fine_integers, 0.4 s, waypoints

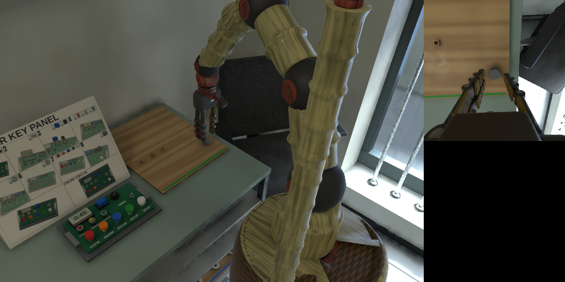R 579 -205 64, -1 0 -100, 0 -100 0, 45. Base. Camera -213 612 946, 53 -57 -63, -72 -70 2
57879,-20537,6446,-31392,7,94,4468,0,0,0

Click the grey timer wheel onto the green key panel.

57772,-20557,3557,-31405,12,94,4470,10,-6,0
